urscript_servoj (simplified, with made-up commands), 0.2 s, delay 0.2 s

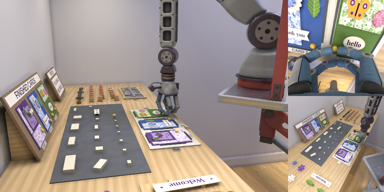R joints -11 44 137 -2 -1 47, 592 70 8, -1 0 -100, 84 -54 0, 8, tips 18 -14 131, 18 10 131, -18 6 130, -18 -6 130. Torso joints 484. Base. Camera 142 1018 351, 50 -83 -24, -86 -52 0
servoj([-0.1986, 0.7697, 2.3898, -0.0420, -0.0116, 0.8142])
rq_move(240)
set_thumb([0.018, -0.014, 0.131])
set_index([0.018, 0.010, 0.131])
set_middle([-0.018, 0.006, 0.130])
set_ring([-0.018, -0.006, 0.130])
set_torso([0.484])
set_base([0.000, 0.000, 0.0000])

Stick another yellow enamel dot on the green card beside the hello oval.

servoj([-0.1932, 0.7827, 2.3905, 0.0032, -0.0229, 0.7639])
rq_move(255)
set_thumb([0.018, -0.010, 0.129])
set_index([0.018, 0.004, 0.128])
set_middle([-0.018, 0.003, 0.128])
set_ring([-0.018, -0.001, 0.127])
set_base([0.000, 0.000, -0.0001])
